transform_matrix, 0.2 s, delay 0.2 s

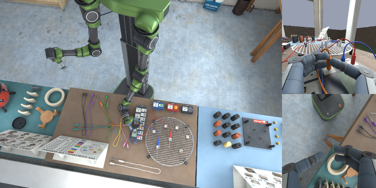R 366 -454 1017, 1 25 -97, 46 86 23, 23, tips 0 -20 130, 12 20 131, -12 19 130. L 449 406 914, -1 100 6, 100 1 -6, 3, tips 0 10 126, 12 -9 129, -12 -11 131. Base. Camera 747 604 2389, -35 -22 -91, -53 85 0
right matrix: -0.888 0.460 0.012 0.366 0.448 0.858 0.250 -0.454 0.105 0.227 -0.968 1.017; gripper: 0.023; thumb: 0.000 -0.020 0.130; index: 0.012 0.020 0.131; middle: -0.012 0.019 0.130
left matrix: 0.059 0.998 -0.006 0.449 -0.062 0.009 0.998 0.406 0.996 -0.059 0.063 0.914; gripper: 0.003; thumb: 0.000 0.010 0.126; index: 0.012 -0.009 0.129; middle: -0.012 -0.011 0.131
base: 0.000 0.000 0.000

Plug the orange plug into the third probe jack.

right matrix: -0.888 0.460 0.012 0.366 0.448 0.859 0.249 -0.454 0.104 0.226 -0.968 1.017; index: 0.012 0.020 0.130
left matrix: 0.061 0.998 -0.006 0.446 -0.058 0.010 0.998 0.406 0.996 -0.061 0.059 0.901; gripper: 0.000; thumb: 0.000 0.001 0.120; index: 0.012 0.000 0.125; middle: -0.012 0.000 0.124
